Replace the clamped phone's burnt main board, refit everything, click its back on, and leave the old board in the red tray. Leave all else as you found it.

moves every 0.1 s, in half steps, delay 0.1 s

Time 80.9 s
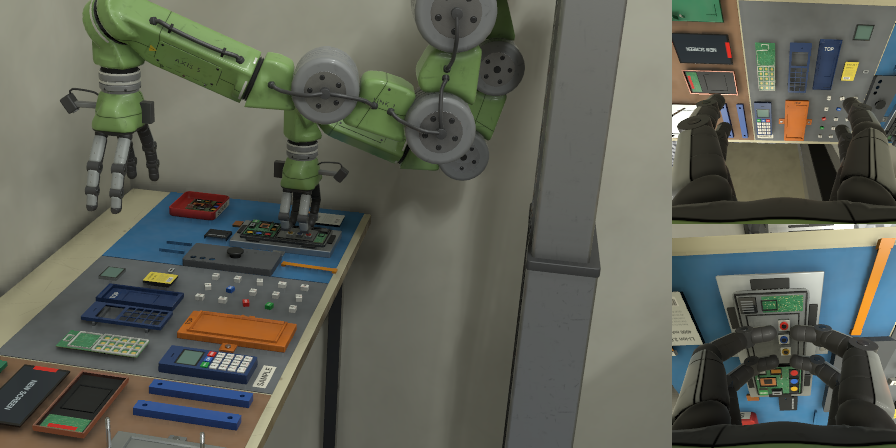C521 R491680701500600500481500402013t518486631i518514630m482514630r482486631e566635699 L427625604500600500520500598126t518574647i518426647m482426647r482574647e501583603

hold
R502502502500500500500
hold
hold
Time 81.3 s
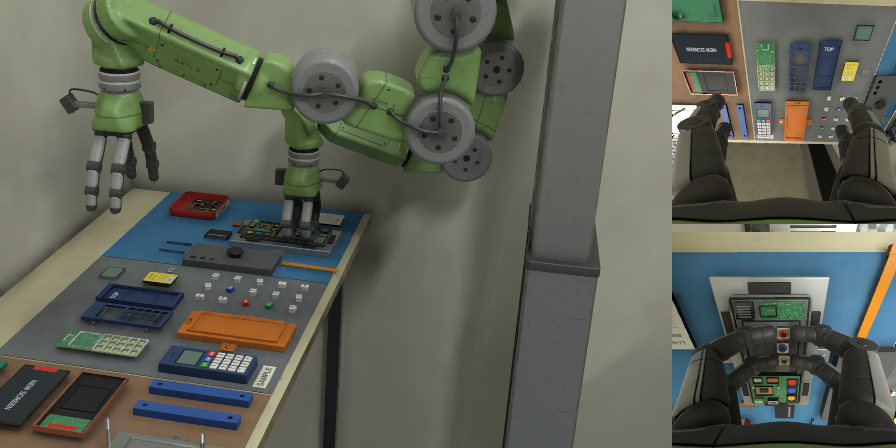C521 R491683701500600500483500402013t518486631i518514630m482514630r482486631e567635699 L427626604500600500520500598126t518574647i518426647m482426647r482574647e501583603

Rt500503500i500497500m500497500r500503500
Rt500506500i500495500m500495500r500505500
Rr500505500
Rt500504500i500495500m500498500r500502500
Rt500501498i500496498m500497498r500503498
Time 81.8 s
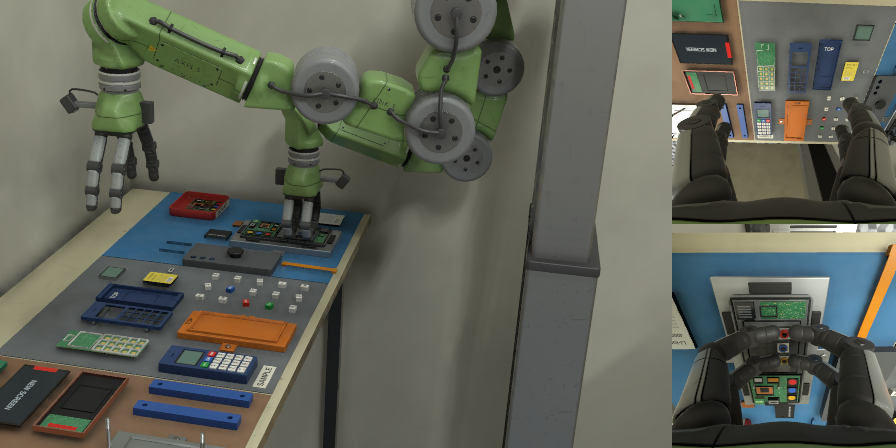C521 R491682701500600500482500402007t518489632i518512632m482512632r482488632e567635699 L427625604500600500520500598126t518574647i518426647m482426647r482574647e501583603

Rt500502497i500493496m500494496r500506496
R502500500
R502488500i500494496
R498474500
R472472500
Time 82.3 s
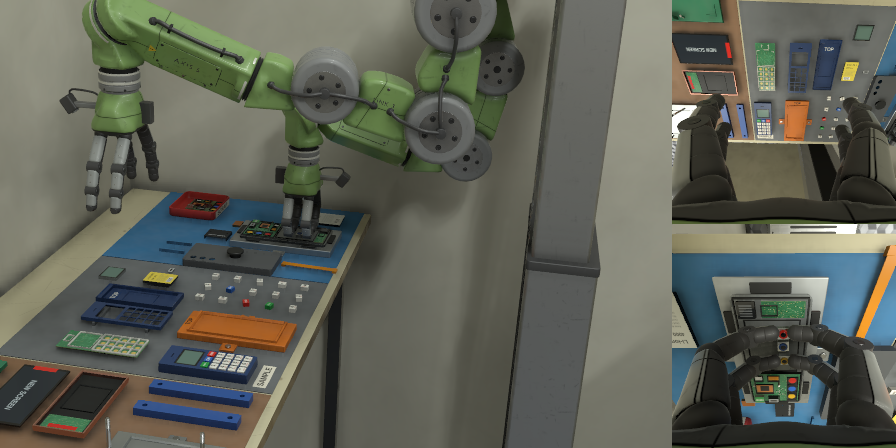C521 R491681701500600500483500402007t518488631i518511631m482512631r482488631e567635699 L427626604500600500520500598126t518574647i518426647m482426647r482574647e501583603

R442478502
R424488505500502500500
R422494505500504500500
R440500503
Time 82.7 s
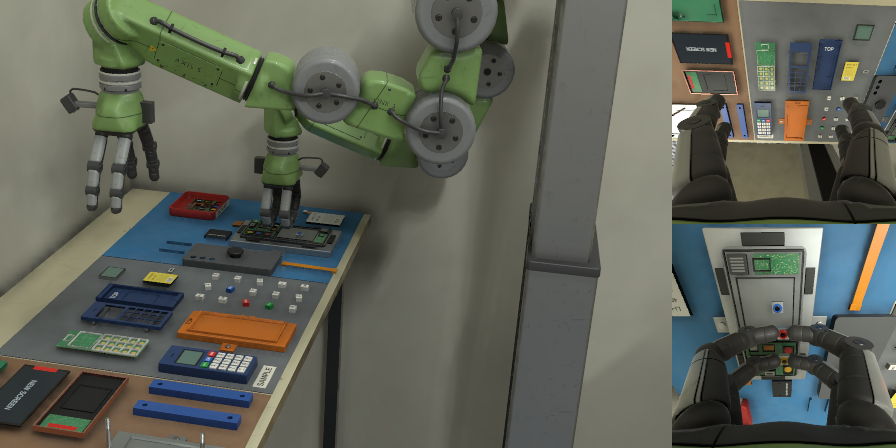C521 R479677702500600500482500402007t518488631i518511631m482512631r482488631e556634699 L427625604500600500520500598126t518574647i518426647m482426647r482574647e501583603

R460502502500502502500
R484502502
R498498500
hold
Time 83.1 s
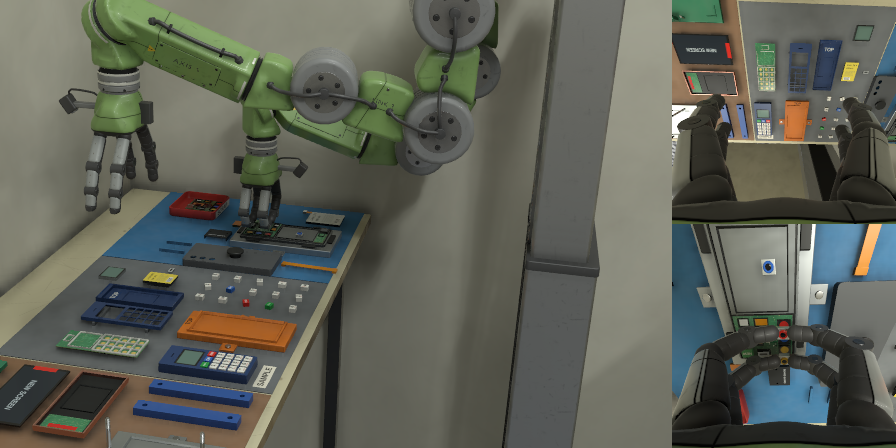C521 R471678702500600500480500402007t518488631i518511631m482512631r482488631e547633700 L426626604500600500520500598126t518574647i518426647m482426647r482574647e501583603

hold
hold
R502506500
R502514500
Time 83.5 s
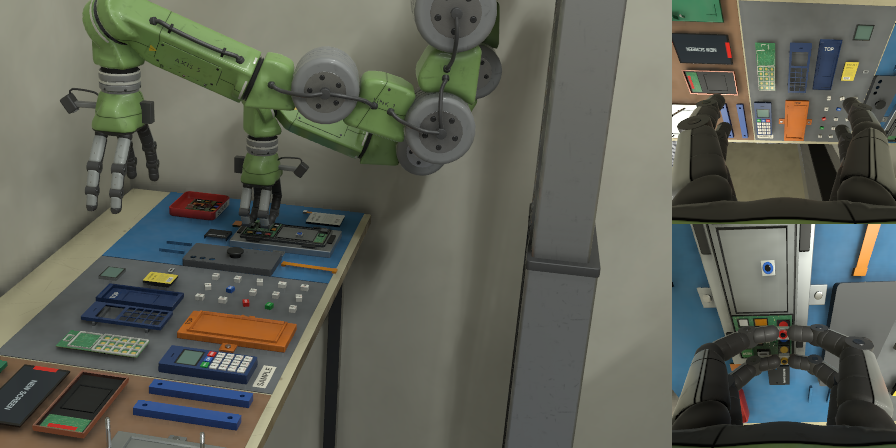C521 R471678702500600500480500402007t518488631i518511631m482512631r482488631e547633700 L427625604500600500520500598126t518574647i518426647m482426647r482574647e501583603

R502516500
R502514500500502500500
R504510500
R504508500
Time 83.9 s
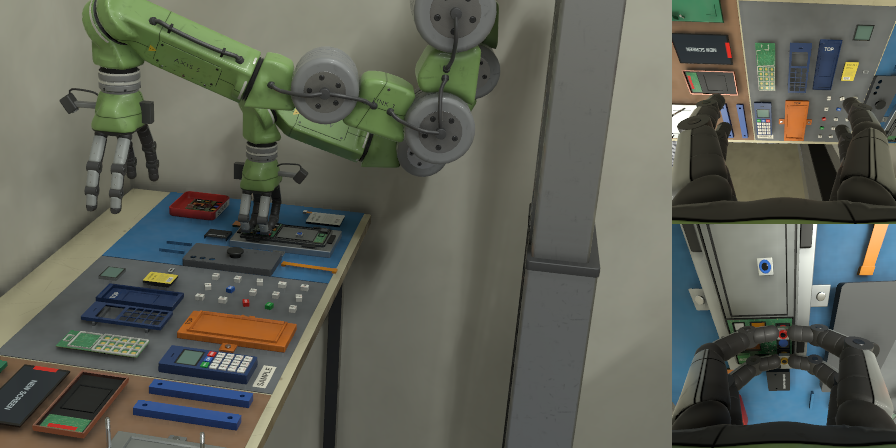C521 R471681702500600500480500402007t518488631i518511631m482512631r482488631e547634700 L427625604500600500520500598126t518574647i518426647m482426647r482574647e501583603

hold
R502502500
hold
hold
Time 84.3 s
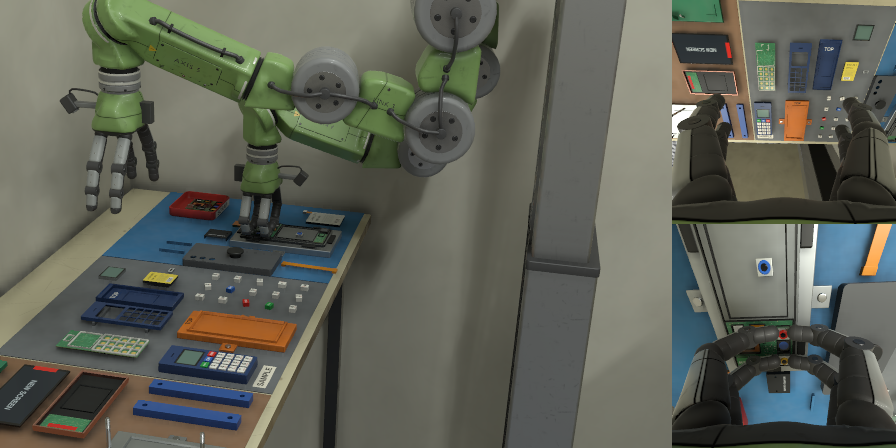C521 R471682702500600500480500402007t518488631i518511631m482512631r482488631e547634700 L427625604500600500520500598126t518574647i518426647m482426647r482574647e501583603

R502500500i500496498
Rt500501499i500498499m500497499r500503499
Rt500499500i500501500m500501500r500499500
R502498500
Rt500498500i500502500m500502500r500498500
Ri500502500m500502500r500498500
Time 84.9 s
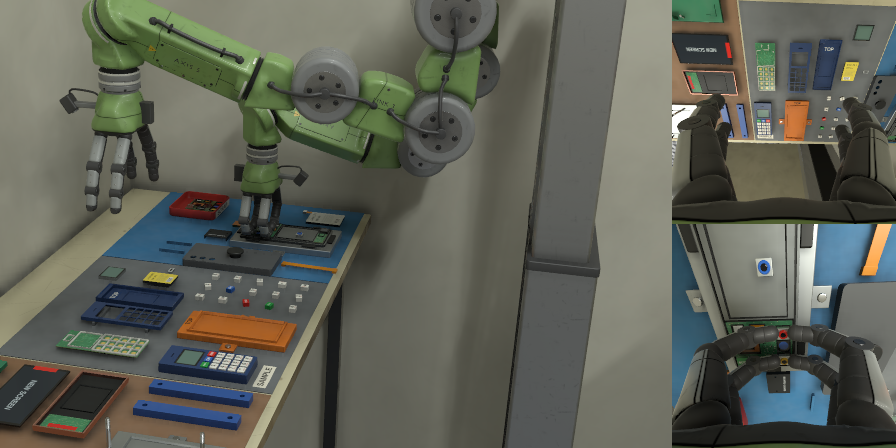C521 R471682702500600500480500402008t518487631i518512631m482512631r482488631e547634700 L427626604500600500520500598126t518574647i518426647m482426647r482574647e501583603

hold
R504488500
R508476500
R530474502500498500500
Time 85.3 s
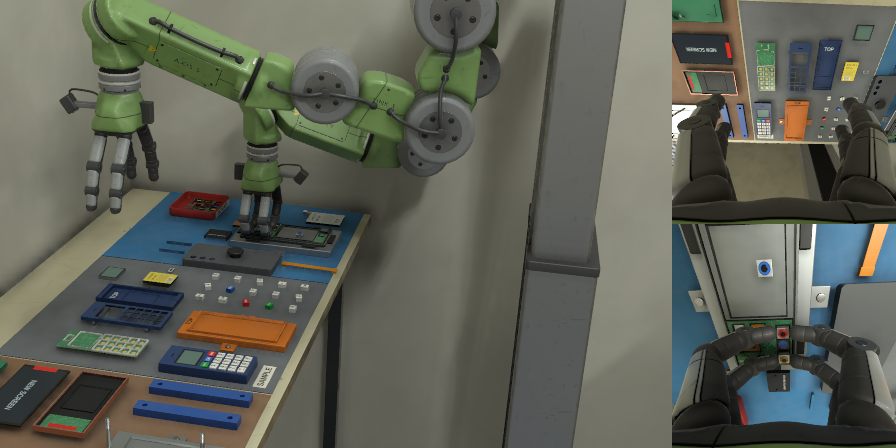C521 R472680702500600500480500402012t518486631i518514631m482514631r482486631e547634700 L427626604500600500520500598126t518574647i518426647m482426647r482574647e501583603

R552480504
R564492503500498500500
R560502501
R542514502
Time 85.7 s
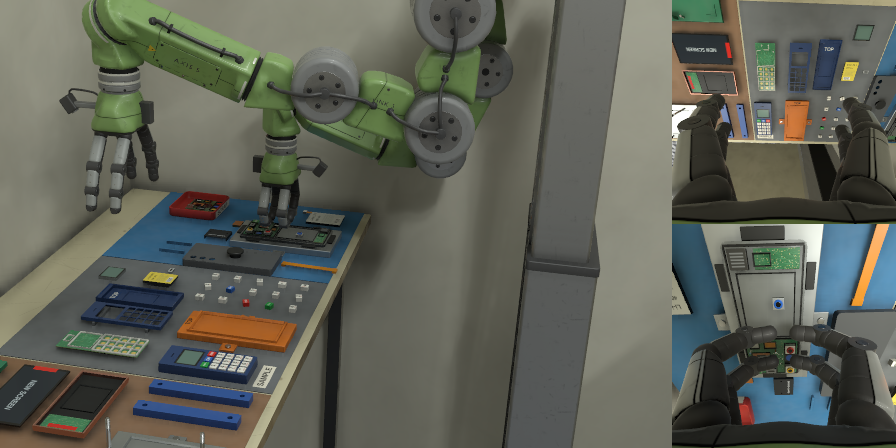C521 R482677702499600500481500402012t518486631i518514631m482514631r482486631e555634700 L427625604500600500520500598126t518574647i518426647m482426647r482574647e501583603

R522524502
R508526500
R504518500
R502508500500498500500
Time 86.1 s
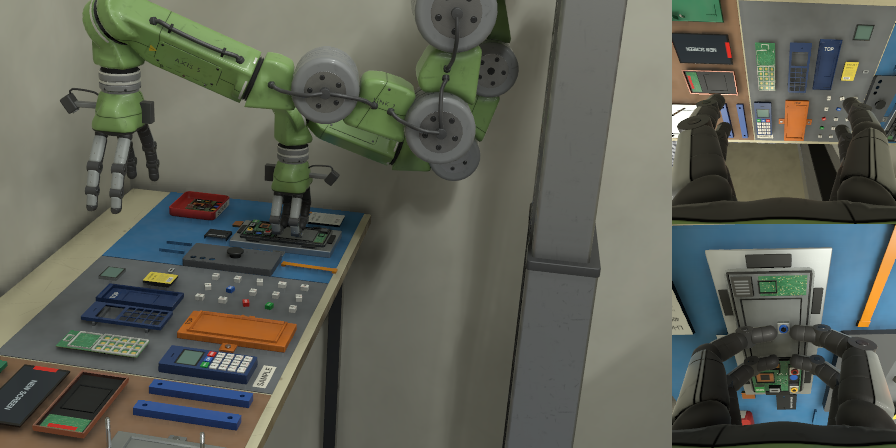C521 R486682702500600500481500402012t518486631i518514631m482514631r482486631e561635699 L427626604500600500520500598126t518574647i518426647m482426647r482574647e501583603

hold
hold
hold
R502500500t500504500i500497500m500497500r500503500
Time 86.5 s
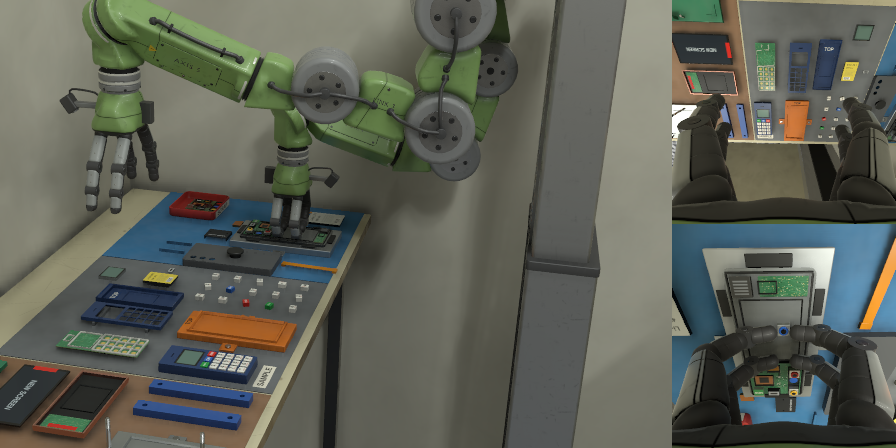C521 R486682702500600500482500402012t518486631i518514631m482514631r482486631e562635699 L427625604500600500520500598126t518574647i518426647m482426647r482574647e501583603

Rt500506500i500495500m500495500r500506500
Ri500495500m500495500
Rt500499500i500499500m500494500r500506500
Rt500499499m500494499r500506499
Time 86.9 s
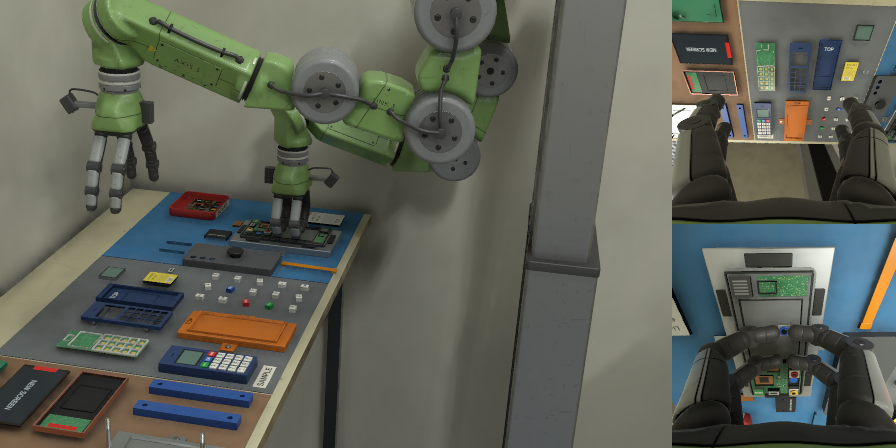C521 R486682702500600500482500402007t518489632i518512632m482510631r482491631e562635699 L427626604500600500520500598126t518574647i518426647m482426647r482574647e501583603

Rt500501499i500497498m500498499r500502499
R502498500t500503499i500496498m500499498r500501498
R502486500m500499498r500502498
R496474500
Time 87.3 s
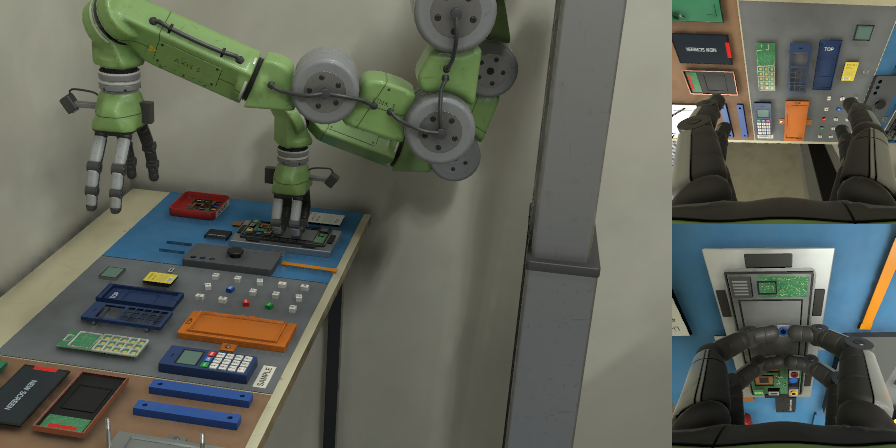C521 R486682702500600500482500402007t518488631i518512631m482507630r482493630e562635699 L427626604500600500520500598126t518574647i518426647m482426647r482574647e501583603

R470472502t500503498
R442478502500502500500
R424488503
R422496503
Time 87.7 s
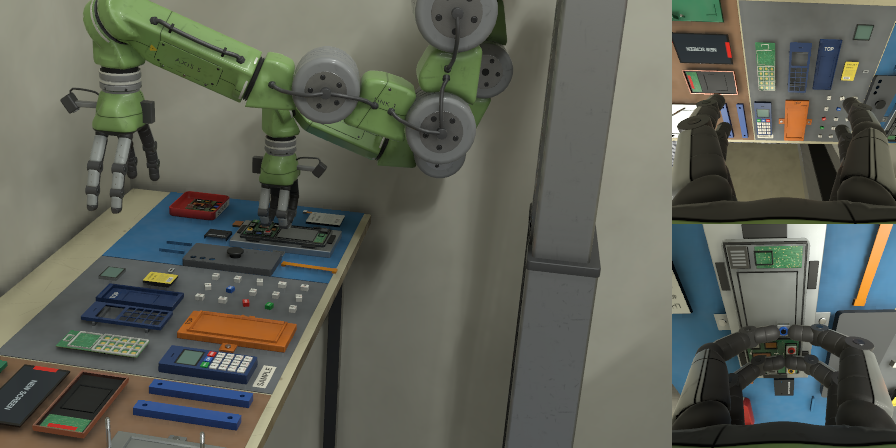C521 R478677703500600500481500402007t518489631i518512631m482507630r482494630e555634700 L427625604500600500520500598126t518574647i518426647m482426647r482574647e501583603

R440500503
R462500502
R484498500500502502500
R498498500
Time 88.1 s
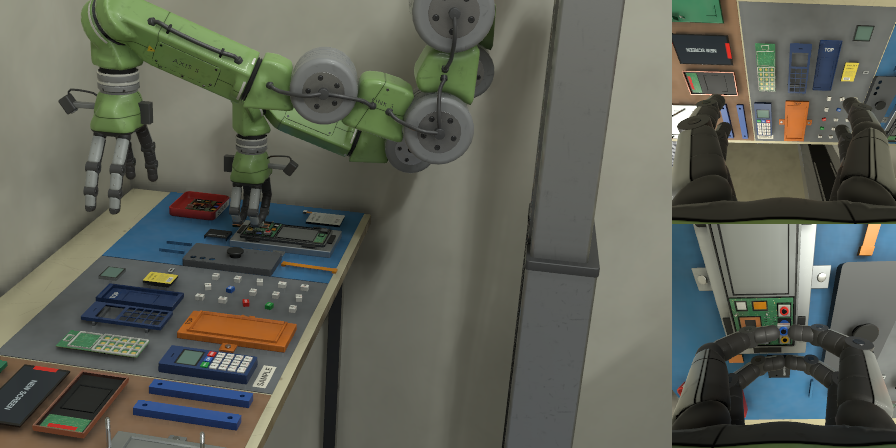C521 R466678703500600500481500402007t518489631i518512631m482507630r482494630e542632700 L426626604500600500520500598126t518574647i518426647m482426647r482574647e501583603

hold
hold
R502508500
R502516500
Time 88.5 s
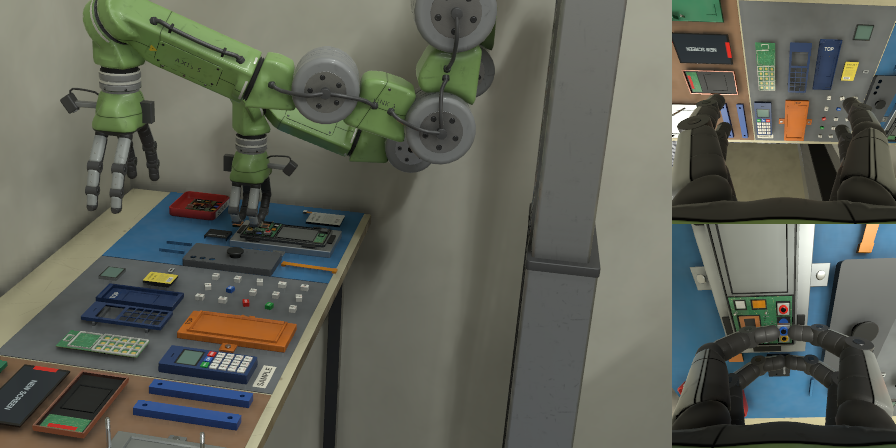C521 R466678703500600500480500402007t518489631i518512631m482507630r482494630e542632700 L427625604500600500520500598126t518574647i518426647m482426647r482574647e501583603

R502516500
R504512500
R504510500
R502508500
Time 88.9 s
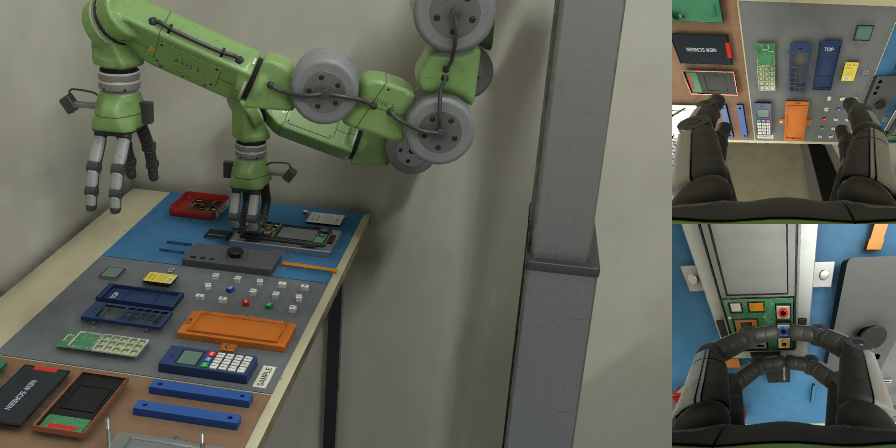C521 R466681703500600500480500402007t518489631i518512631m482507630r482494630e542633700 L426626604500600500520500598126t518574647i518426647m482426647r482574647e501583603

R500504500
R502502500
hold
hold
R502500502r500501499
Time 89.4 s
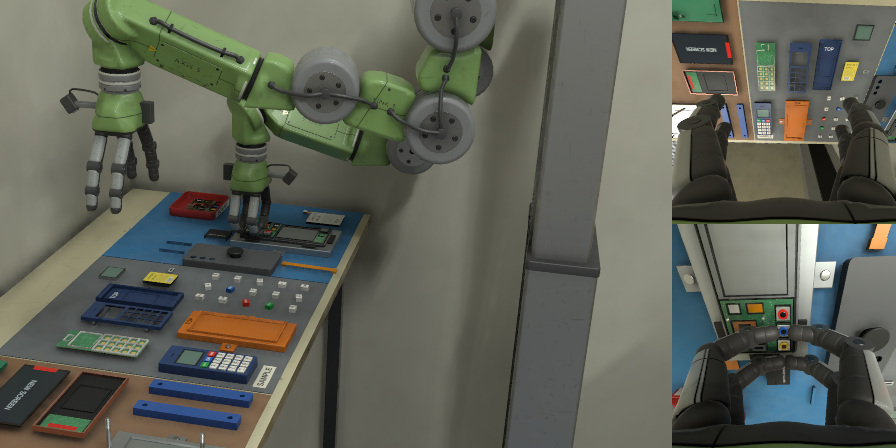C521 R466682703500600500480500402007t518489631i518512631m482507630r482494630e542633700 L427625604500600500520500598126t518574647i518426647m482426647r482574647e501583603

Rt500501500i500498500m500499500r500501500
Rt500499500i500501500m500501500r500499500
hold
Rt500498500i500502500m500502500r500498500
R502498500t500497500i500503500m500503500r500497500
Rt500497500i500503500m500503500r500497500
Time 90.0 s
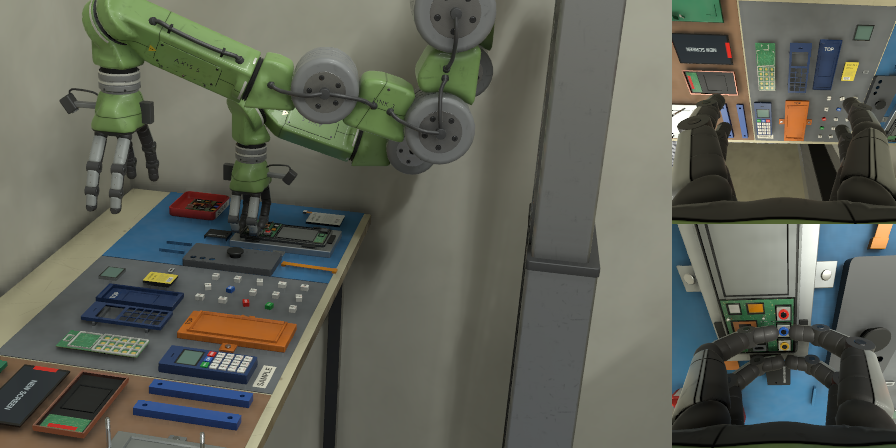C521 R466682703500600500480500402010t518487631i518513631m482509630r482492630e542633700 L427626604500600500520500598126t518574647i518426647m482426647r482574647e501583603

Rt500499500i500501500m500504500r500495500
R502490502t500497499i500503499m500506500r500493500
R500478504t500496500i500504500m500508501r500491501
R490470520t500496500
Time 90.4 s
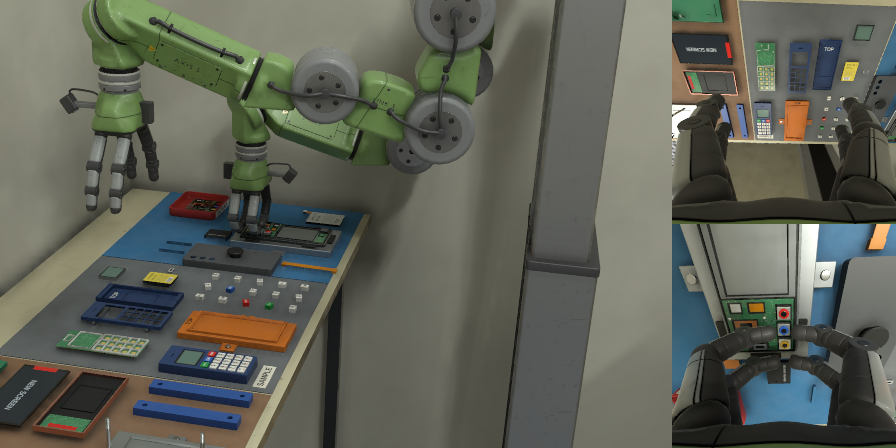C521 R466681703500600500480500402015t518484631i518516631m482514630r482486630e542633700 L427625604500600500520500598126t518574647i518426647m482426647r482574647e501583603

R476472548i500503500r500496500
R463480574m500502500
R455490588
R459506582
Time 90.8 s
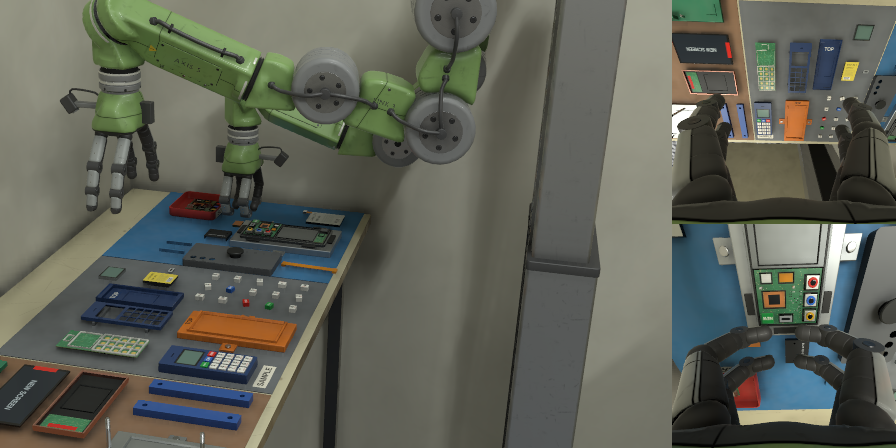C521 R460676714500600500480500402022t518481631i518519631m482519631r482481630e536630703 L427625604500600500520500598126t518574647i518426647m482426647r482574647e501583603

R469520564
R482528540
R492528518
R500520504
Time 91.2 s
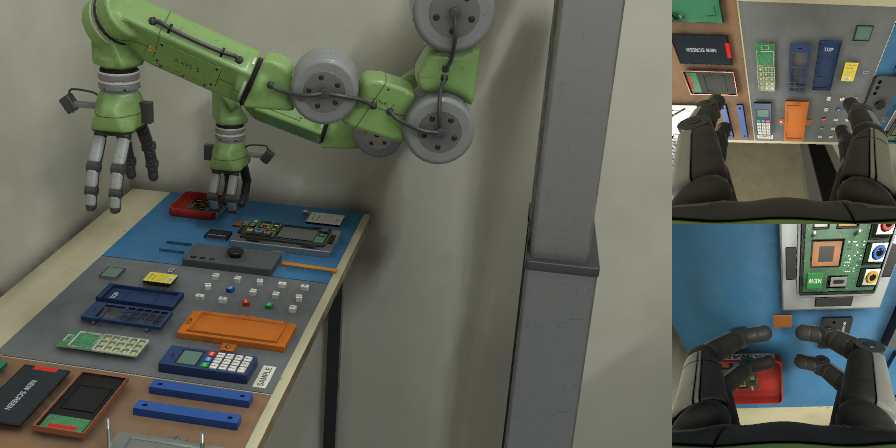C521 R454680726500600500480500402022t518481631i518519631m482519631r482481630e529628708 L426626604500600500520500598126t518574647i518426647m482426647r482574647e501583603

hold
R502500498
hold
hold
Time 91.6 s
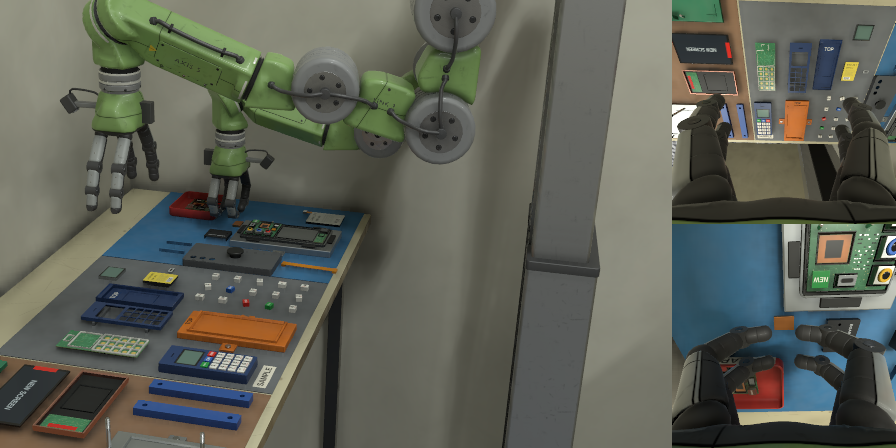C521 R454682726500600500480500402022t518481631i518519631m482519631r482481630e529628708 L427625604500600500520500598126t518574647i518426647m482426647r482574647e501583603

R502512500500502500500
R502526500
R504526500
R502516498
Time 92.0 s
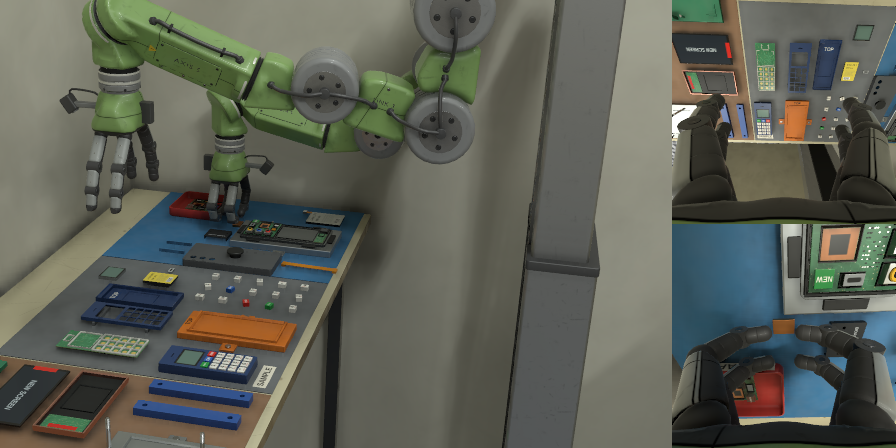C521 R454686726500600500479500402022t518481631i518519631m482519631r482481630e529628708 L427625604500600500520500598126t518574647i518426647m482426647r482574647e501583603

R502506500
R502502500
hold
hold
Rt500504500i500497500m500497500r500502500
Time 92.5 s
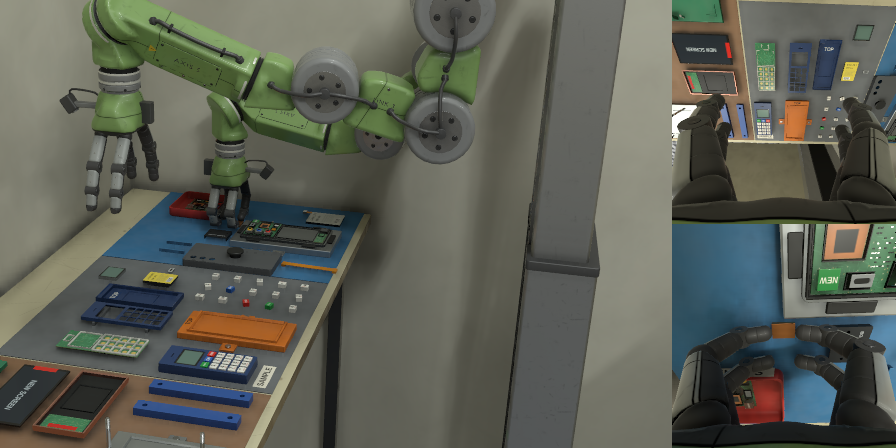C521 R454688726500600500479500402022t518481631i518519631m482519631r482481630e529629708 L427625604500600500520500598126t518574647i518426647m482426647r482574647e501583603

Rt500506500i500495500m500495500r500505500
Ri500495500m500495500
Rt500499500i500499500m500495500r500505500
Ri500500499m500495500r500505500
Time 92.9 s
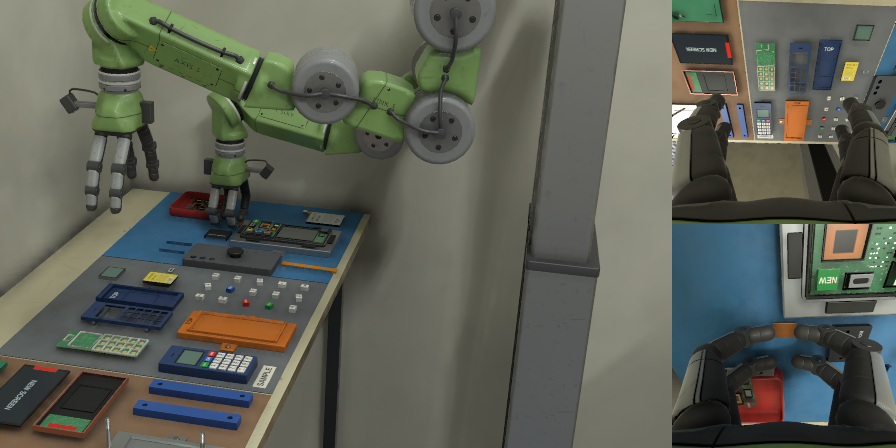C521 R454687726500600500479500402018t518484632i518518632m482515631r482485630e529629708 L427625604500600500520500598126t518574647i518426647m482426647r482574647e501583603

Rm500495500r500505500
Rm500495500r500505500
Rm500495500r500505500
Rm500495500r500505500
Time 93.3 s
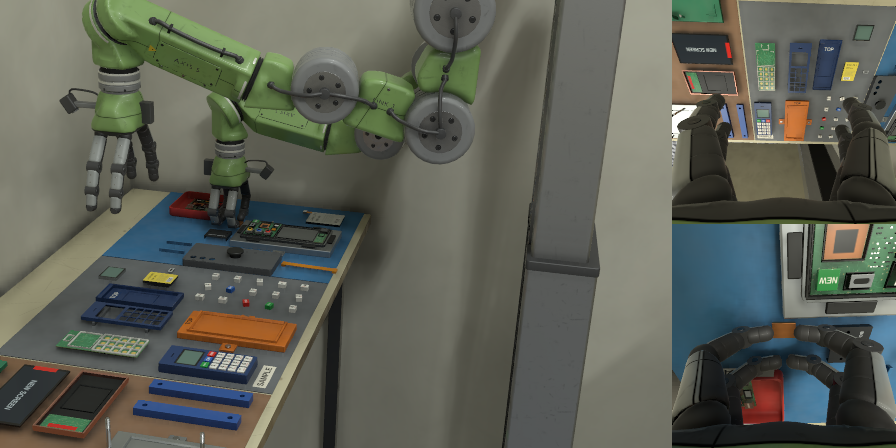C521 R454688726500600500479500402019t518483631i518518631m482509631r482491630e529629708 L427626604500600500520500598126t518574647i518426647m482426647r482574647e501583603

Rm500495500r500505500
Rt500504499i500496499m500497498r500502499
Rt500506497i500493497m500495496r500505496
R502496500t500506498r500505496
R502488500i500493497m500495497
R502474500
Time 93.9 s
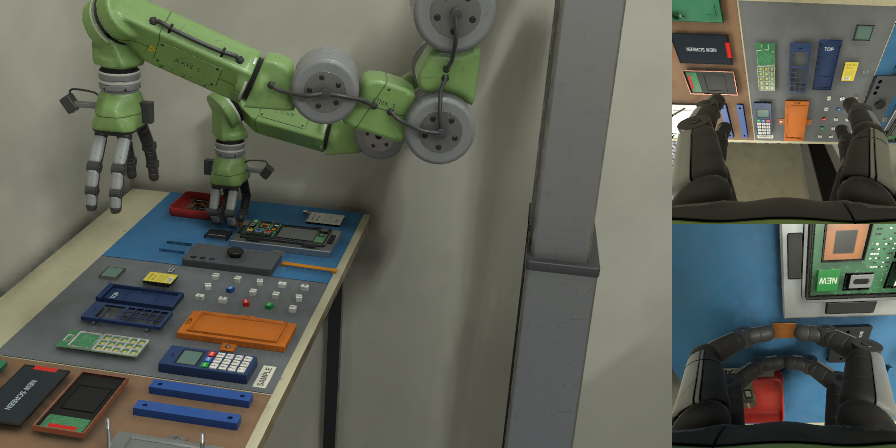C521 R454688726500600500479500402018t518484631i518518631m482506630r482494630e529629708 L427625604500600500520500598126t518574647i518426647m482426647r482574647e501583603

R504456498
R510444494
R534452472
R556470452
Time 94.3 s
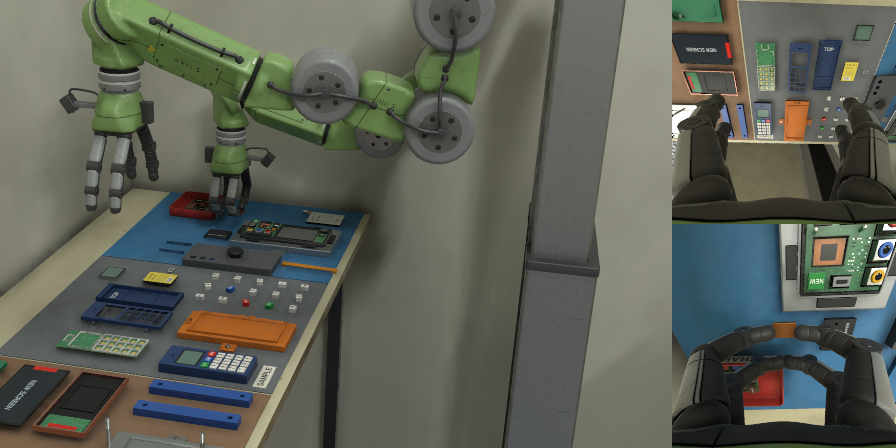C521 R455680726500600500479500402018t518484631i518518631m482506630r482494630e530628708 L426625604500600500520500598126t518574647i518426647m482426647r482574647e501583603

R564490445
R556502452500498498500
R540510466
R522514480
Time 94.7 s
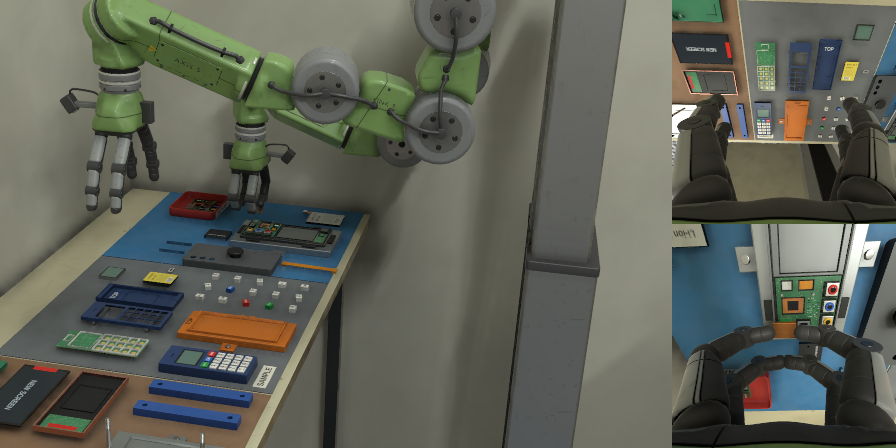C521 R466676716500600500480500402018t518484631i518518631m482506630r482494630e540631703 L427625604500600500520500598126t518574647i518426647m482426647r482574647e501583603

hold
R504504498
hold
hold
